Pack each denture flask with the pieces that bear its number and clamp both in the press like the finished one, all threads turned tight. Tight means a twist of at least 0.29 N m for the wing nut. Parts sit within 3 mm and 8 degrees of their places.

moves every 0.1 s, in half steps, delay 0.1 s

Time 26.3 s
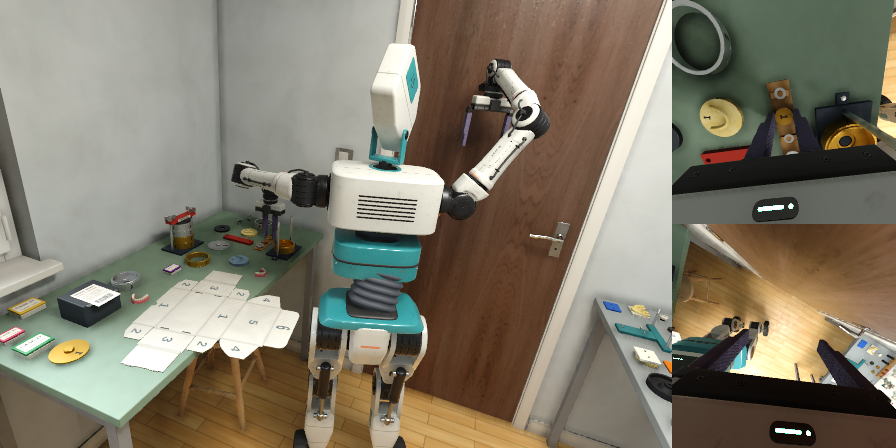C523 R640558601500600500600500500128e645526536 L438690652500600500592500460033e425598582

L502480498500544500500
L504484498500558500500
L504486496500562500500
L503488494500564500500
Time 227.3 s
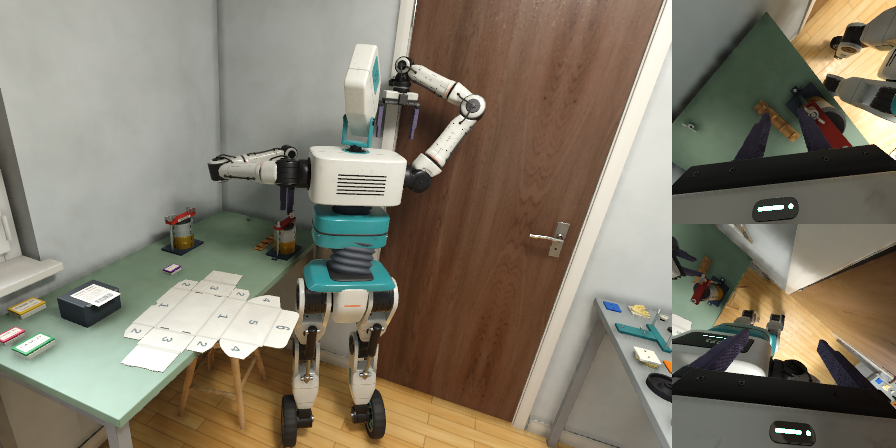C523 R563562633500600500599500516128e624525601 L460657653500600500560500420050e397603611

L541500490502490500500
L529500473500490500500
L514500460500490498500e493492491
L495500452500490498500e481490470
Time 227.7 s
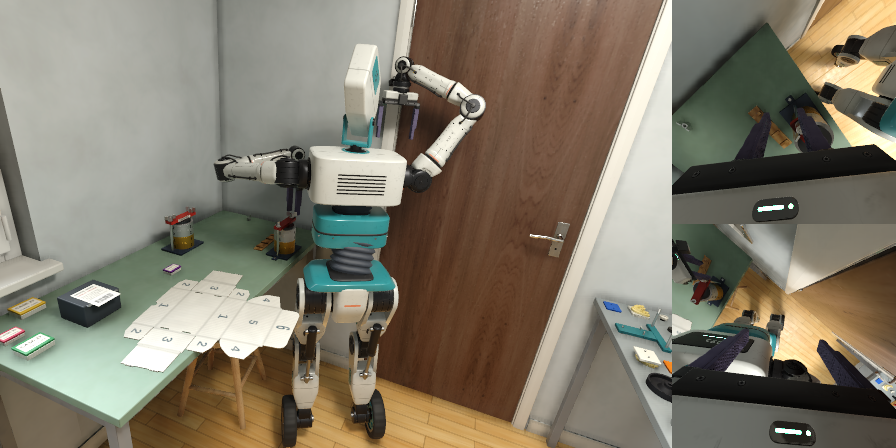C523 R563562634500600500599500516128e624525602 L465657648500600501565501424050e399603614

L477500452500488500500
L464500462498488500500
L453500475498490500500
L453500493498490500500
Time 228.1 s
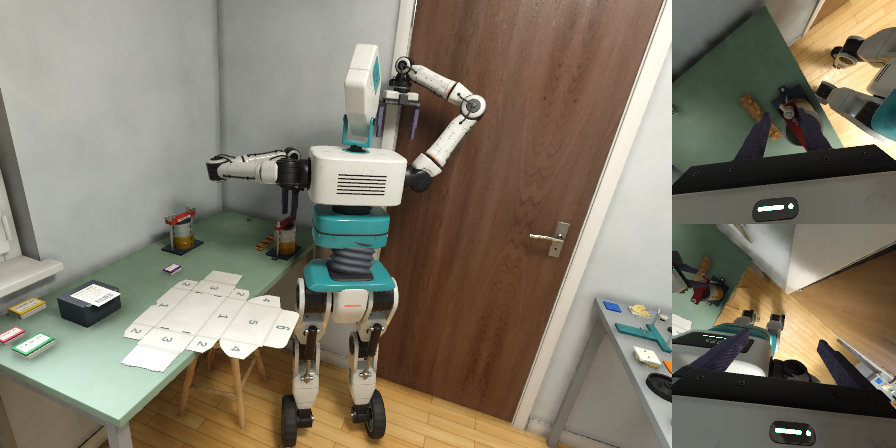C523 R563562633500600500599500516128e624525602 L458657640500600501572500430051e393601603

L459500512500490500500
L472500519500492500500
hold
L494500505
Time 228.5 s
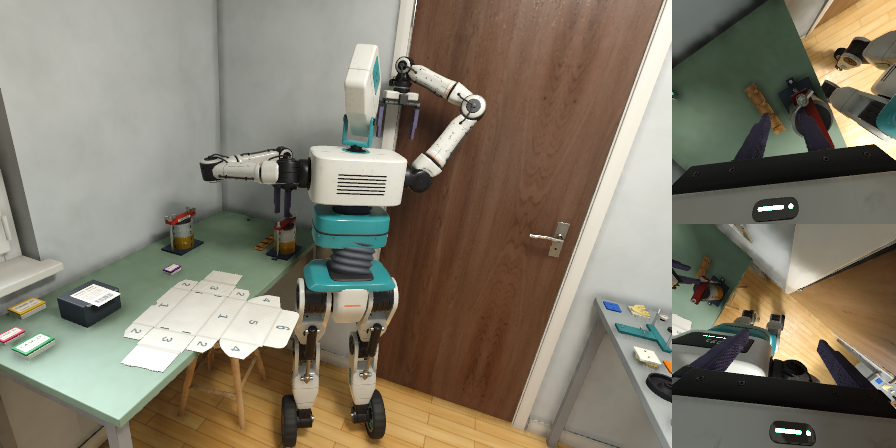C523 R563562633500600500599500516128e624525602 L452657642501600500575500434051e391600598

hold
hold
L502500522500496500500
L506502540500490500500
L517502545500488500500
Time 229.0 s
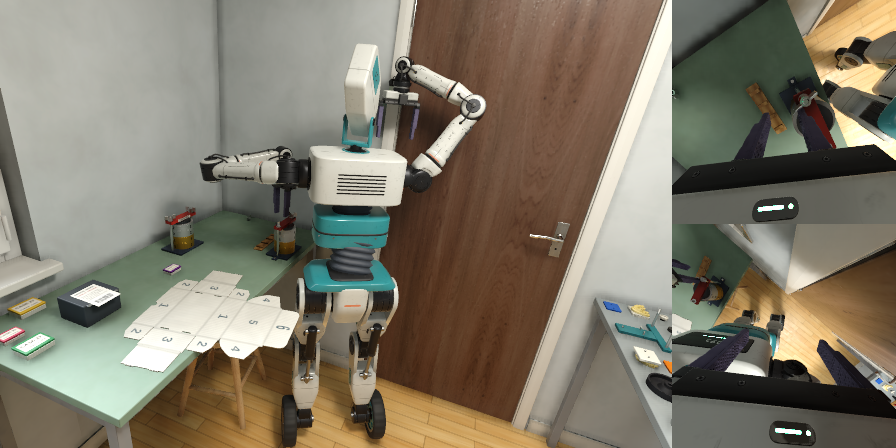C523 R563562633500600500599500516128e624525601 L452657646500600500577500437051e393601602

L530500539500490502500
L541500524502490500500
L543500506502488500500
L537500484502488500500
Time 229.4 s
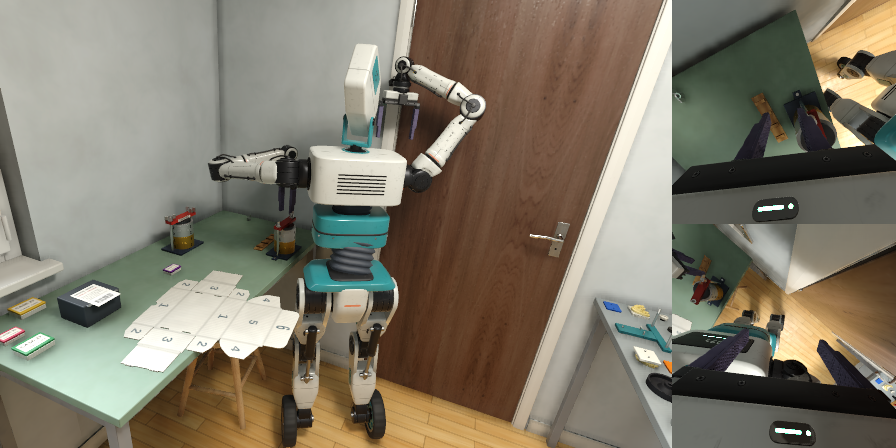C523 R563562634500600500599500516128e624525602 L459657651500600500582500442050e398603611

L527500469500490500500
L511500455500490498500
L495500448500490498500
L477500452500490498500
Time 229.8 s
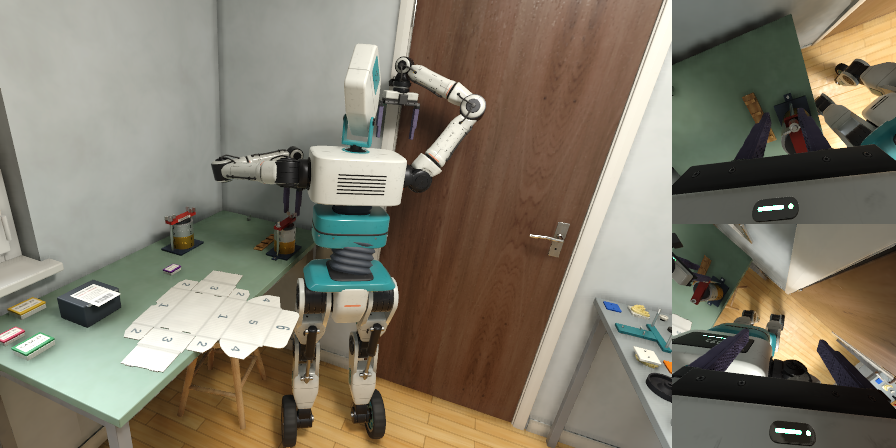C523 R563562634500600500599500516128e624525602 L463657644500600501586501449050e396603609

L466500459498490500500
L457500476498490500500
L457500496498490500500
L466500518500488500500
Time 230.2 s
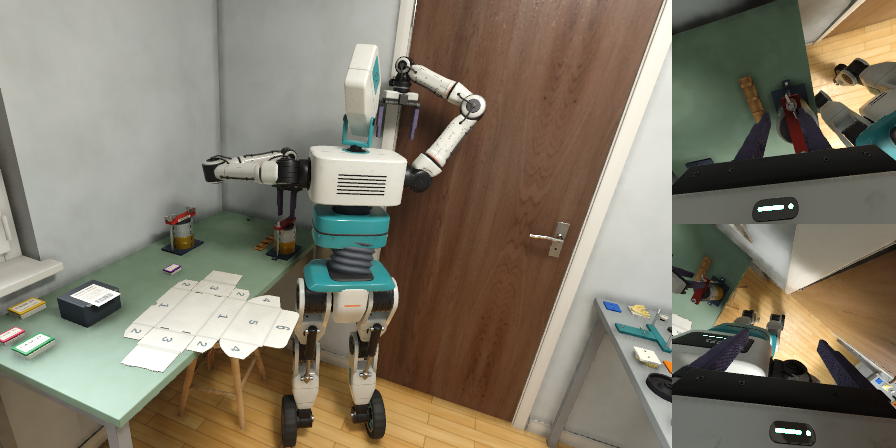C523 R563562633500600500599500516128e624525602 L455657637500600501590500456051e391601598

L473500533500488502500
L489500545500490502500
L507502550500490500500
L523500544500488500500e519504546
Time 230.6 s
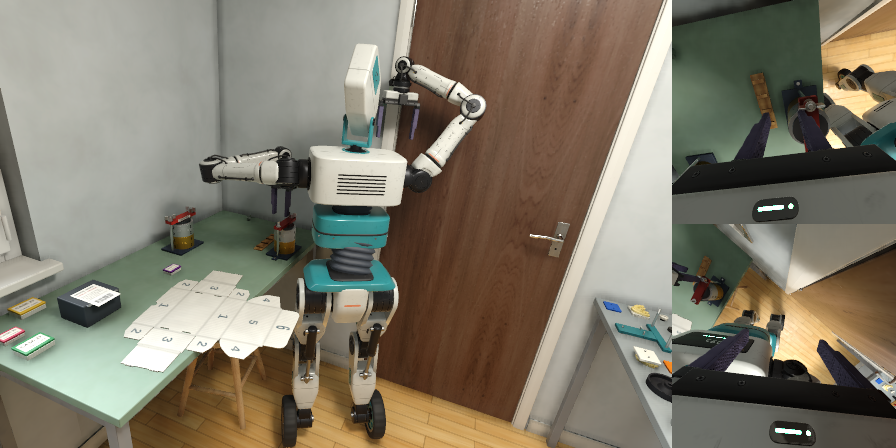C523 R563562633500600500599500517128e624525602 L451657644500600500593500463051e393602601

L535500531502488500500e521502546
L539500510502490502500
L537500490500490500500
L531500473500488500500
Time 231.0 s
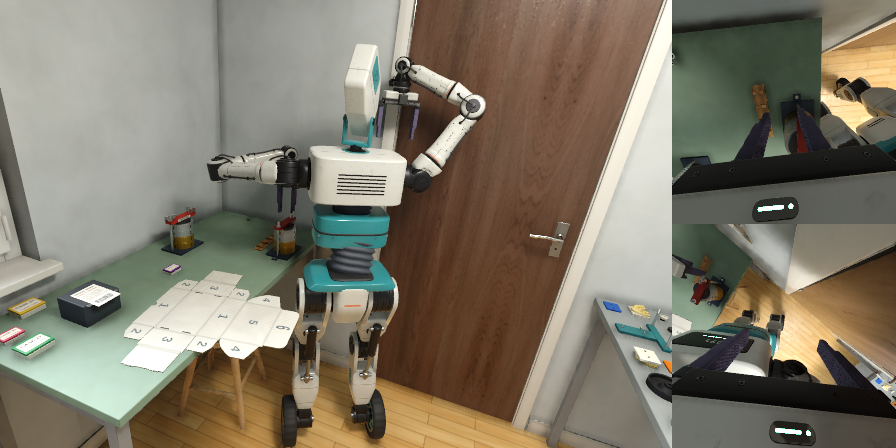C523 R563562633500600500599500516128e624525601 L458657649499600500596501471050e397603609

L522500458500490500500
L505500447500490498500
L488500445500490498500
L473500455500490500500
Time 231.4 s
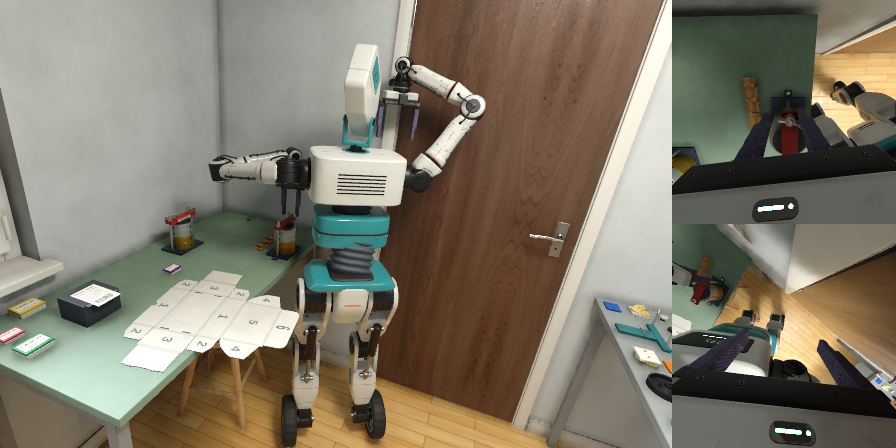C523 R563562634500600500599500516128e624525602 L461657640500600501598500479051e394603605

L467498469498490500500
L476488484498494500500
L489474495
L498466500
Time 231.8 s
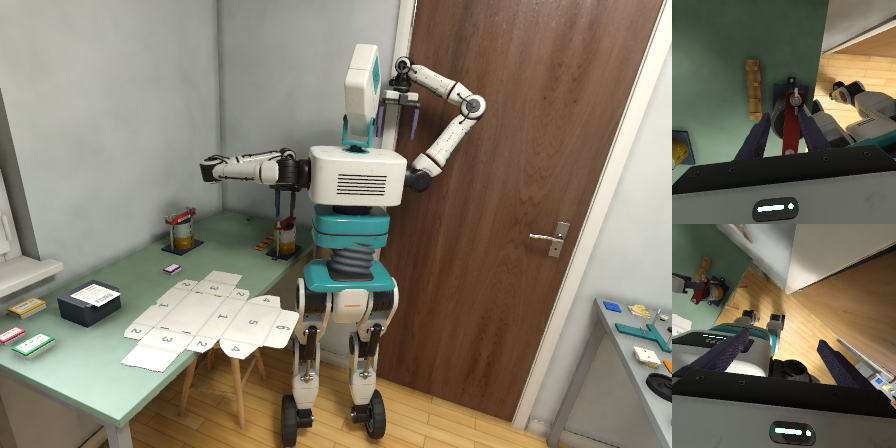C523 R563562633500600500599500516128e624525602 L456656634500600500599500485051e391600598

L500466502
L500480502
L500494500
hold
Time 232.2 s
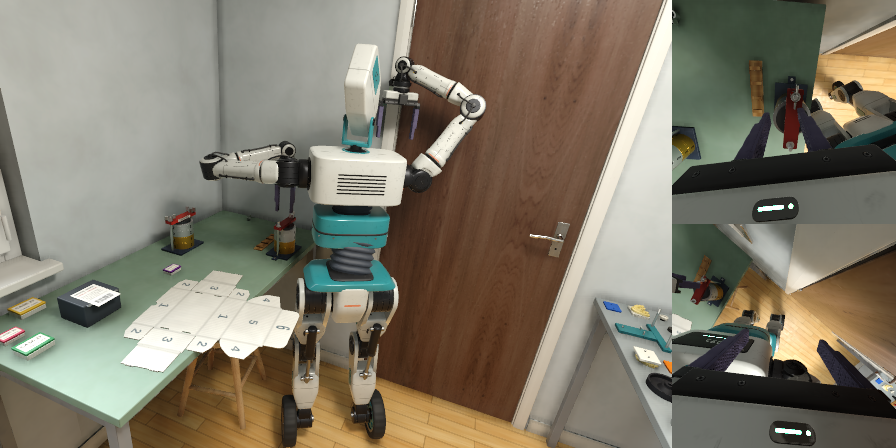C523 R563562633500600500599500516128e624525602 L456650634500600500599500485050e391599599

hold
L500500500
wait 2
L486498522
L468498543502500500500
L456502561504502500500
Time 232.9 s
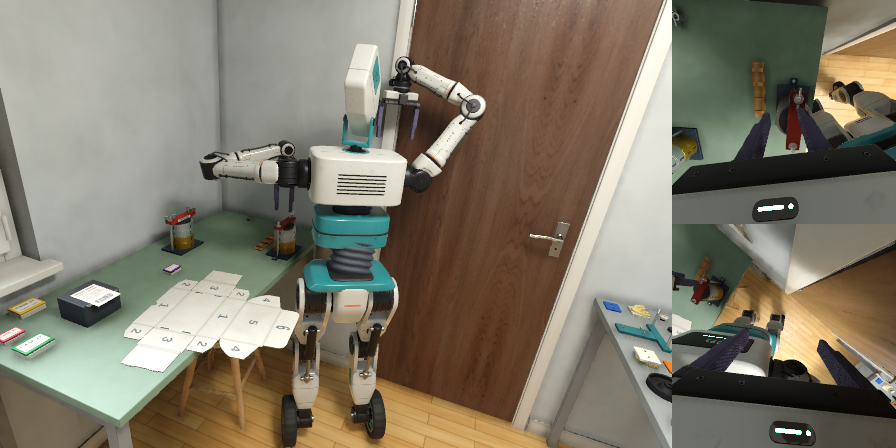C523 R563562633500600500599500516128e624525601 L453650639500600501599500485050e391599599

L447508572504502500500
L444516578504502500500
L442524580506502499500
L444532580506502499500e503504506
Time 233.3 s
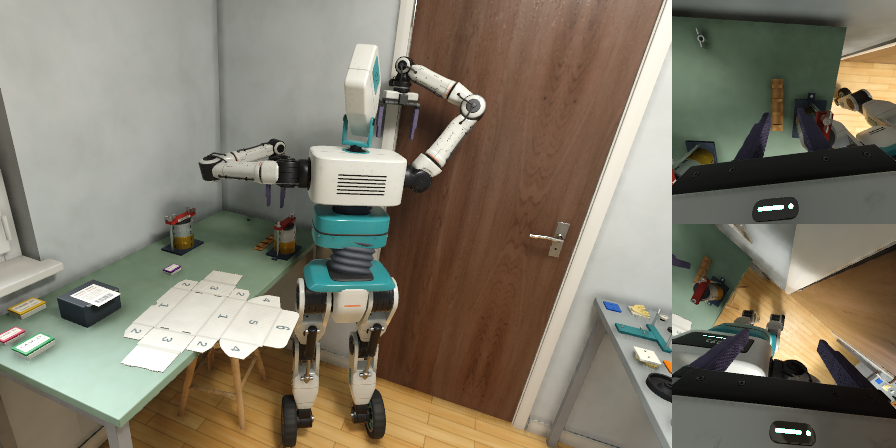C523 R563562633500600500599500516128e624525601 L441653656501600503599500483050e391600598

L444536578506502499500
L446540578506502501500
L448542576506502501500
L448544576506502499500
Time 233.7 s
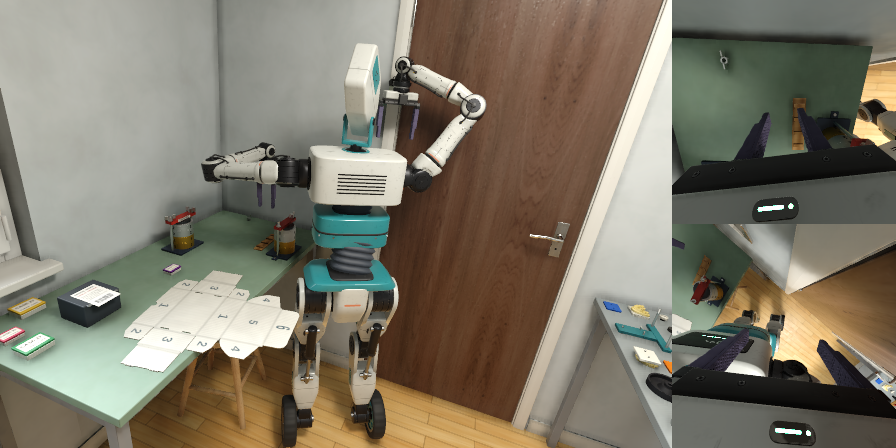C523 R563562633500600500599500516128e624525601 L427662675502600507598500482050e393602602

L448546576506502499500
L448548576506502501500
L448548576506502501500
L448548576506502499500
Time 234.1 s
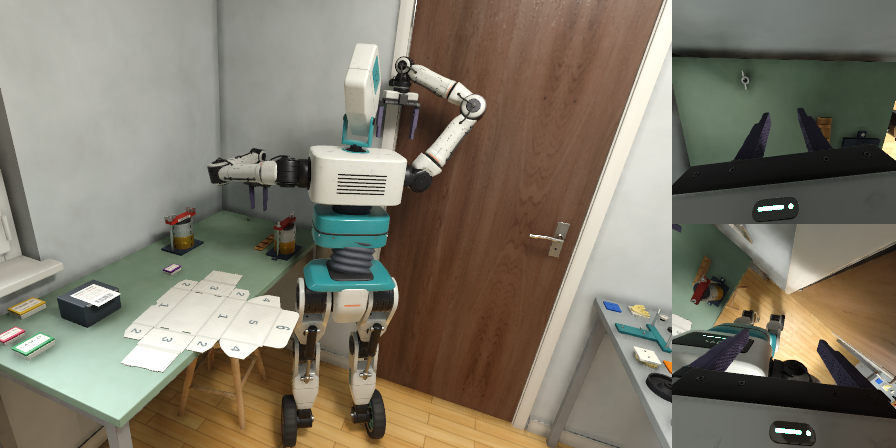C523 R563562633500600500599500516128e624525601 L416671689502600509598500480050e397606610

L449548574506502499500
L453544569506502501500
L458540563506500501500
L469532549
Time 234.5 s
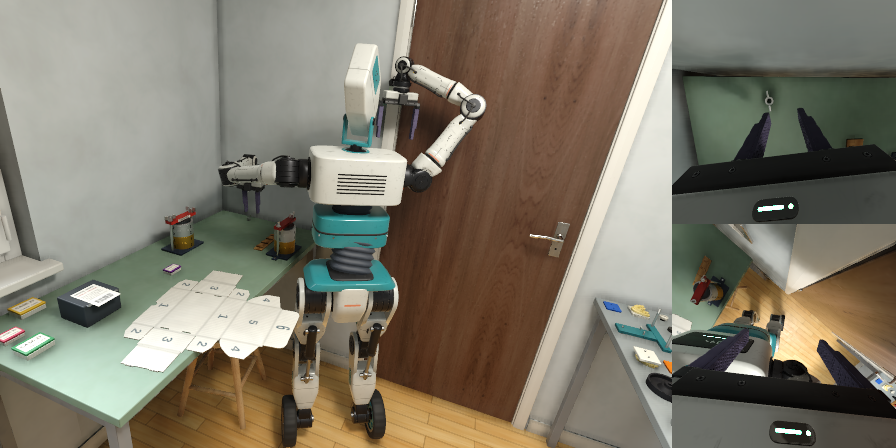C523 R563562633500600500599500516128e624525601 L406681703503599512598499479050e405610620

L481524534504500502500
L492512517
L497502506
L500500502
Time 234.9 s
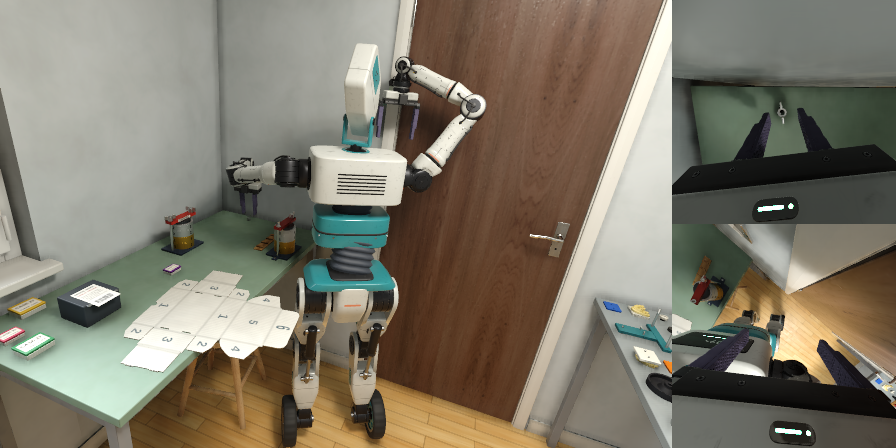C523 R563562633500600500599500516128e624525601 L403684708503599513598500479050e409611624

hold
hold
hold
L498506502500500500479
L496512504
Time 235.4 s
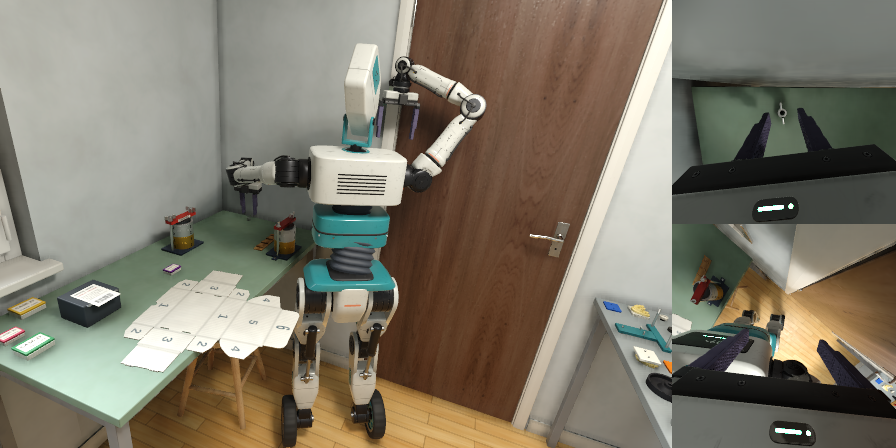C523 R563562633500600500599500516128e624525602 L403685708503599514598500479050e409611624

L496518504
L496520502
L498522500500502500500
L500522500
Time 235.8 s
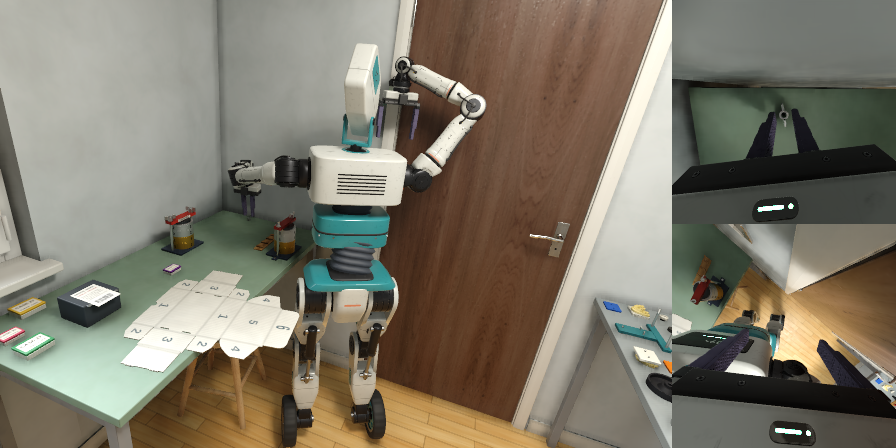C523 R563562633500600500599500516128e624525602 L402689709503599514598500479029e411612626

L500522500
L500522500
L500514500
Le498496500
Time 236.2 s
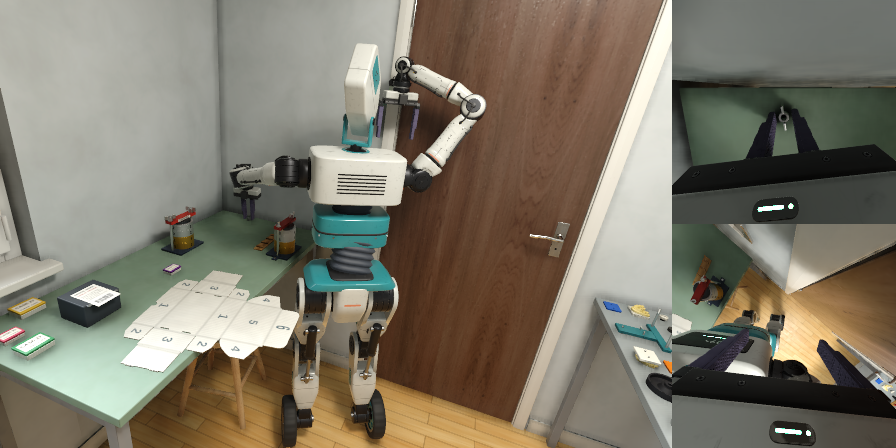C523 R563562633500600500599500516128e624525602 L402693708503599513598500478029e413614626

hold
hold
L500500500500500500483
hold
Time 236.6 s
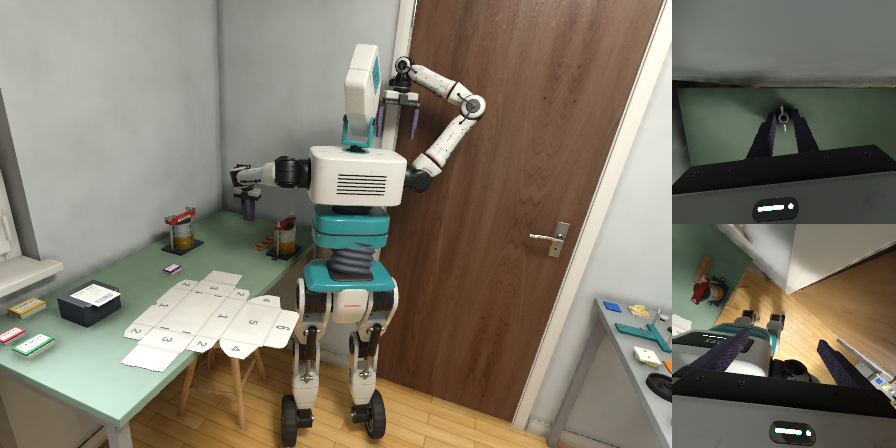C523 R563562633500600500599500516128e624525601 L402694709503599514598500478029e412613626

hold
hold
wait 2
L500496500
L500476500500500500492
